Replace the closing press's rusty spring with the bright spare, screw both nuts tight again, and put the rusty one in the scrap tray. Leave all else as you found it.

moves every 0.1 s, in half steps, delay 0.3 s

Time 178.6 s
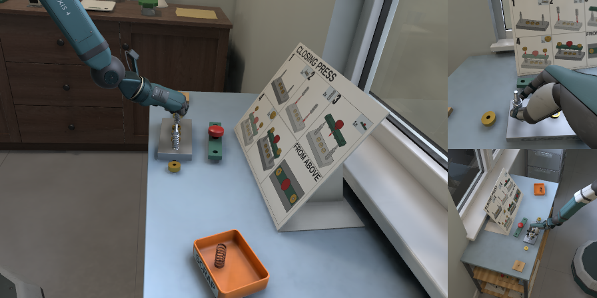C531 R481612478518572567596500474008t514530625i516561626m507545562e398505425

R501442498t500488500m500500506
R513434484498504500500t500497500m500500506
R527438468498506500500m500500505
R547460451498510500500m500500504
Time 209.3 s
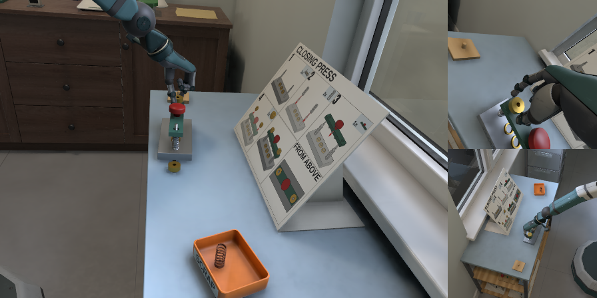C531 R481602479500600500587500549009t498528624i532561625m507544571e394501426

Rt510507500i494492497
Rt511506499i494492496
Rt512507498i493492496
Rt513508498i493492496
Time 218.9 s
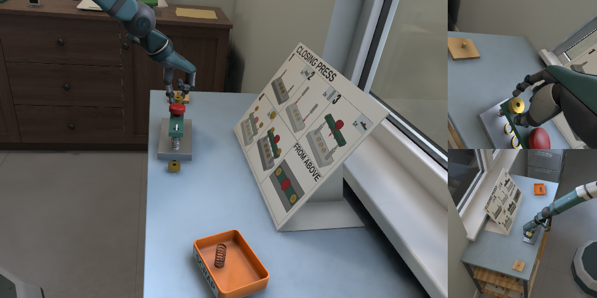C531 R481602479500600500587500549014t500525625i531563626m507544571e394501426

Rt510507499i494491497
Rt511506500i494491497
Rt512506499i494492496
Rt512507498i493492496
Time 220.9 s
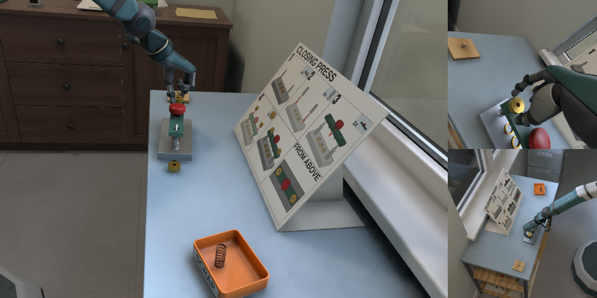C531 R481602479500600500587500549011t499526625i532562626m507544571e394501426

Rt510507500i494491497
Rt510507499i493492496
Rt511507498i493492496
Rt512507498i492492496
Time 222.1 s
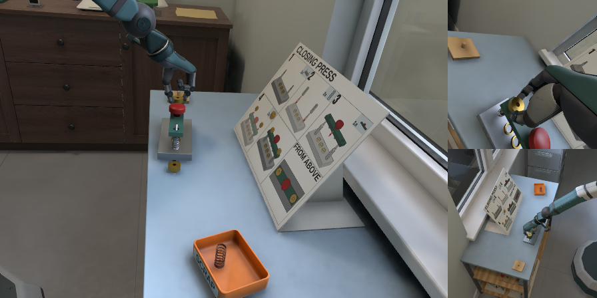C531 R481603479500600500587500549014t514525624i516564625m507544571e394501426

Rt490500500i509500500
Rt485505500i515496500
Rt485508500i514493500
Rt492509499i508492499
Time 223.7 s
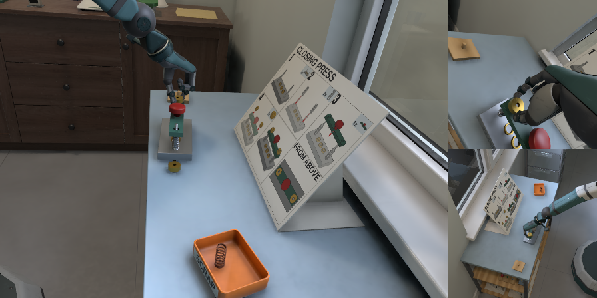C531 R481602479500600500587500549011t506527624i523561626m507544571e394501426

Rt504498500i498503500
Rt502496500i499505500
Rt500496500i502504500
R500500500t493499500i507502500
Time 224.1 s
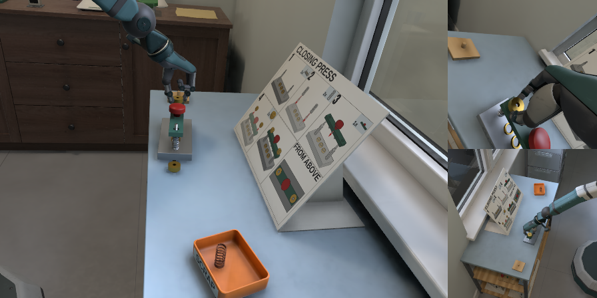C531 R481603479500600500587500549014t514524624i515563625m507544571e394501426

Rt486503500i513497500
Rt484507500i515493500
Rt489508500i511492500
Rt498510500i503491499
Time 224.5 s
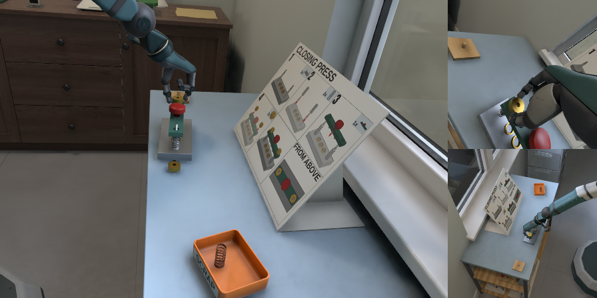C531 R481603479500600500587500549020t511521624i520568626m507544571e394501426

Rt505512499i495489497
Rt509512499i492488497
Rt510507499i494491497
Ri494492497
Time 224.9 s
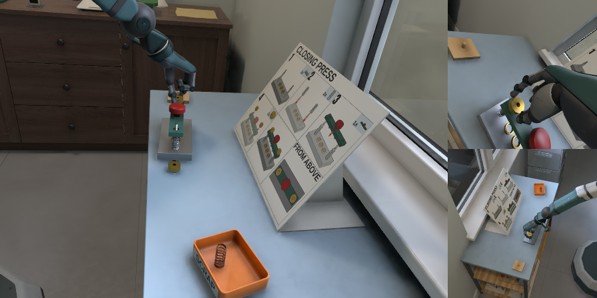C531 R481603479500600500587500549006t499530625i532558625m507544571e394501426

Rt511506499
Rt511507498i493492496
Rt512507498i493492496
Rt512508498i492492496
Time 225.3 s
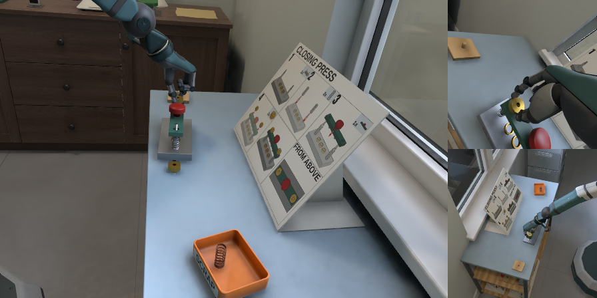C531 R481603479500600500587500549006t502530624i529558625m507544571e394501426

Rt513510497i493491496
Ri494490496
Rt510512497i497489497
Rt504499500i497501500
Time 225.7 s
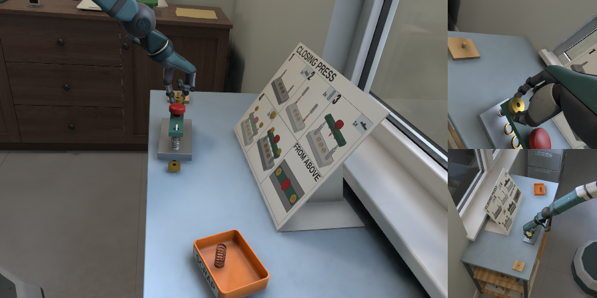C531 R481603479500600500587500549012t508526624i522562625m507544571e394501426

Rt502496500i499504500
Ri500504500
Rt496498500i505503500
Rt489501500i511499500
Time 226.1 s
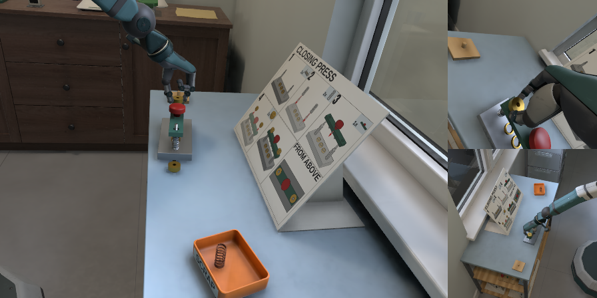C531 R481603479500600500587500549016t515523624i515565626m507544571e394501426

Rt484505500i515495500
Rt485508500i513493500
Rt493509499i506492499
Rt503511499i498490498
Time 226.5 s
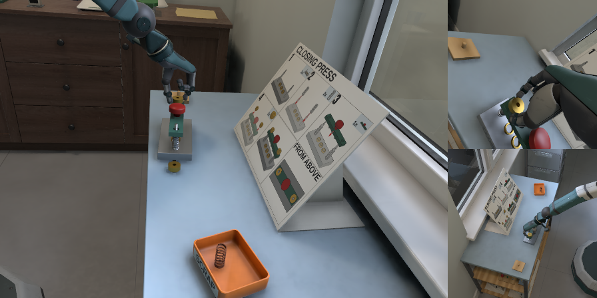C531 R481603479500600500587500549019t508521625i523567626m507544571e394501426

Rt509512499i493487497
Rt511508500
Rt510506500i494491497
hold
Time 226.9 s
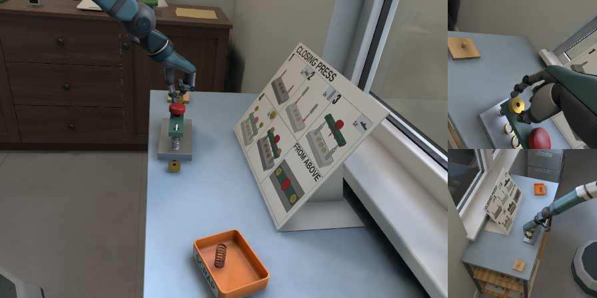C531 R481603479500600500587500549004t500532624i531558625m507544571e394501426

Rt511506499i493492496
Rt512507498i492492496
Rt513507498i492492496
Rt513509497i493491496
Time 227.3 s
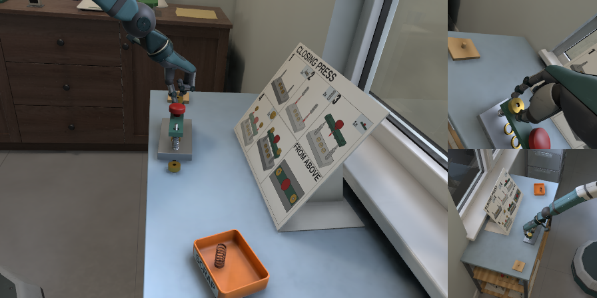C531 R481602479500600500587500549006t502530624i529558626m507544571e394501426

Rt512510497i494490496
Rt510512497
Rt505500500i496501500
Rt503497500i498503500
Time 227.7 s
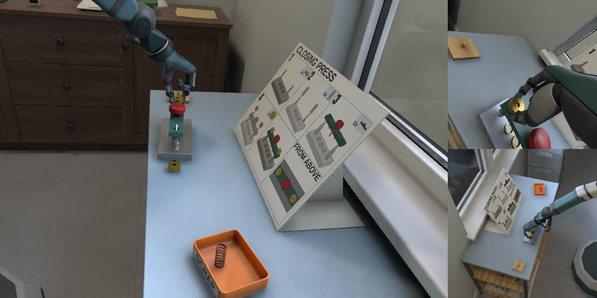C531 R481603479500600500587500549013t509526624i520562626m507544571e394501426

Rt502495500i499505500
Rt498497500i502503500
Rt491499500i508501500
Rt486504500i514496500
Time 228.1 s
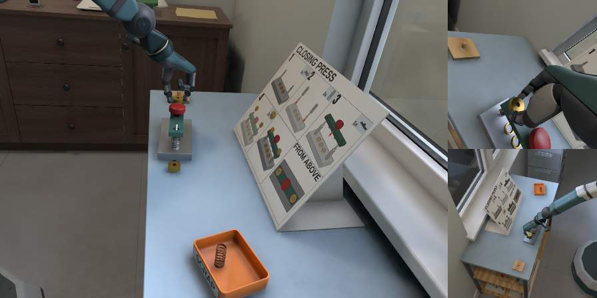C531 R481603479500600500587500549017t515523624i515565626m507544571e394501426

Rt485508500i515493500
Rt490509499i509492499
Rt499510500i501491499
Rt507512499i495488497
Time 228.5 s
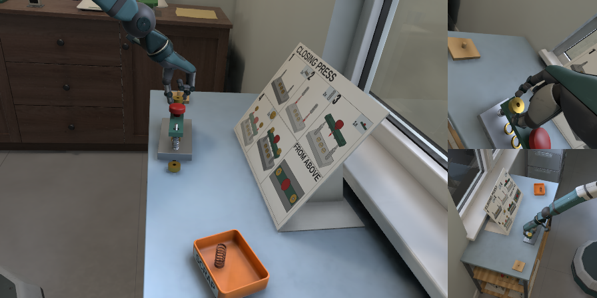C531 R481603479500600500587500549016t502523625i529564626m507544571e394501426

Rt510512499i493488497
Rt510507499i494491497
Rt510506500i493492497
Rt511506499
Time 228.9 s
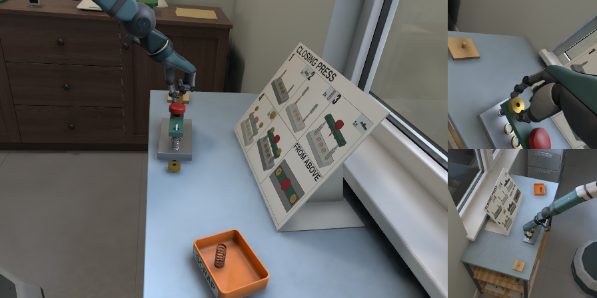C531 R481603479500600500587500549004t500532624i531557625m507544571e394501426

Rt512507498i493492496
Rt512507498i492492496
Rt513508498i492491496
Rt512510497i493490496
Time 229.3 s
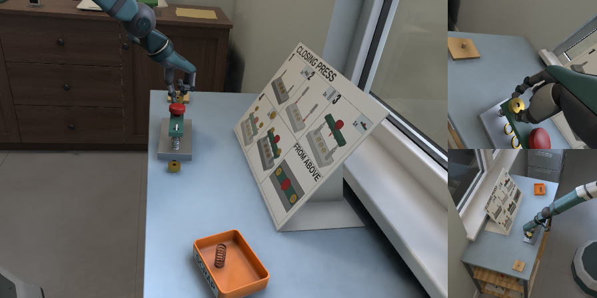C531 R481602479500600500587500549007t503529624i528559626m507544571e394501426

Rt511511497i495489496
hold
Rt503499500i498502500
Rt501496500i499505500
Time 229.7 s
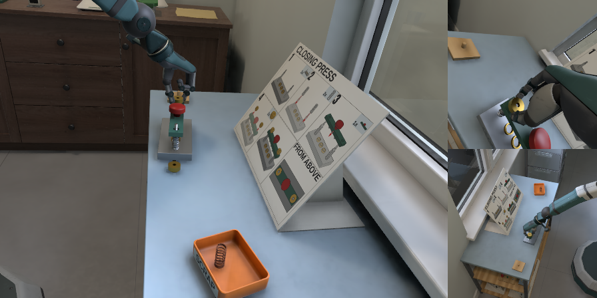C531 R481603479500600500587500549013t511525624i518563626m507544571e394501426

Rt500496500i501505500
R500500500t495498500i506502500
Rt488502500i512498500
Rt484506500i515494500
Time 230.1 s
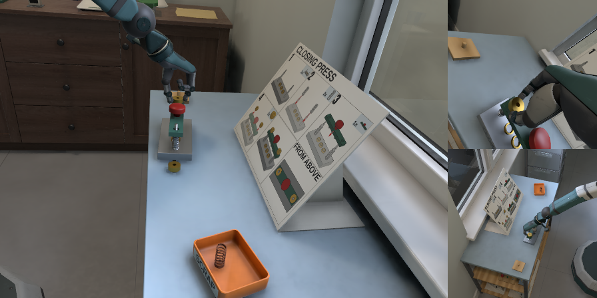C531 R481603479500600500587500549018t515522624i515566625m507544571e394501426

Rt487508500i511492500
Rt495509499i504491499
Rt504511499i497489498
Rt509512499i493488497
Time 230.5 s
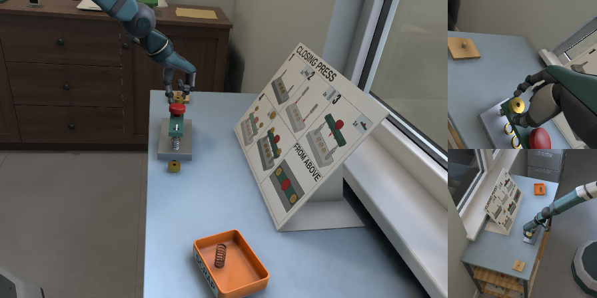C531 R481603479500600500587500549015t502524625i529564626m507544571e394501426

Rt511507500
Ri494491497
Rt511506499i494492496
Rt511507499i493492496
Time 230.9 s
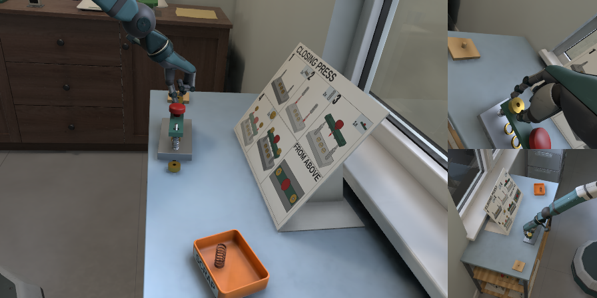C531 R481603479500600500587500549004t500532624i530558626m507544571e394501426

Rt512507498i493492496
Rt513508498i493491496
Rt513509497i494490496
Rt512510497i494489496
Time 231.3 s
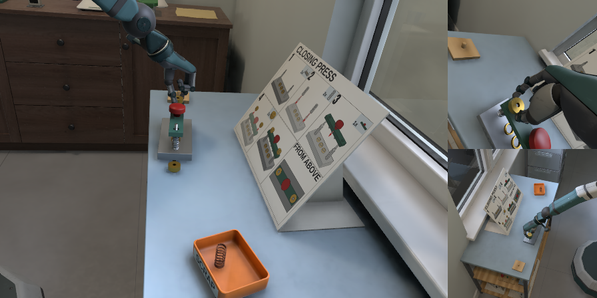C531 R481603479500600500587500549008t503529624i526561626m507544571e394501426

Rt510512497
Rt504499500i496501500
Rt502497500i499504500
Rt501496500i500505500
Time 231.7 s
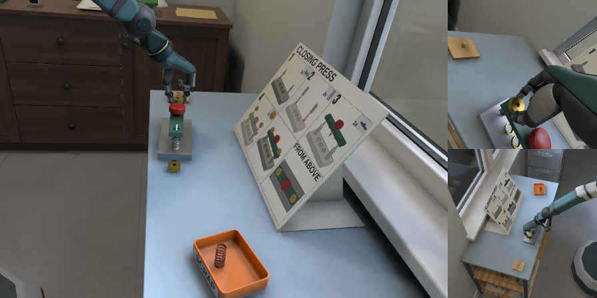C531 R481603479500600500587500549014t512525624i517563625m507544571e394501426

Rt498497500i504503500
Rt491500500i510500500
Rt485504500i515495500
Rt485508500i514492500
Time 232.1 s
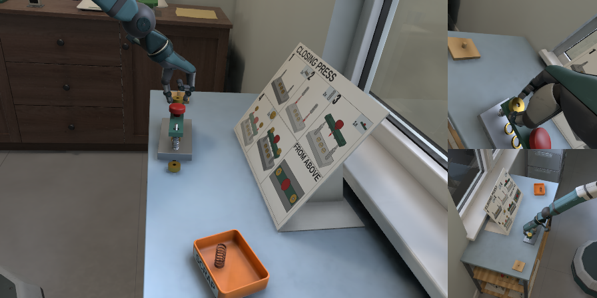C531 R481603479500600500587500549019t515522624i515567625m507544571e394501426

Rt491509499i507492499
Rt501511499i499490498
Rt508512499i494488497
Rt509511499i493488497
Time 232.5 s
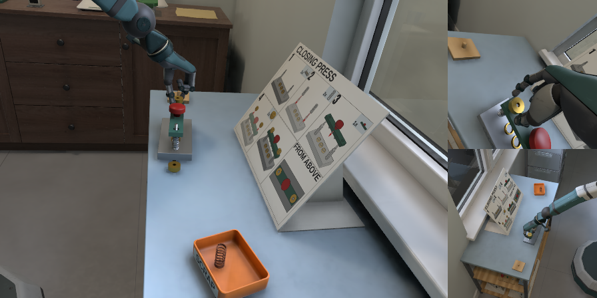C531 R481603479500600500587500549013t499525625i532563626m507544571e394501426

Rt510507500i494491497
Rt510507500i493492497
Rt511506499i493492496
Rt512507498i493492496
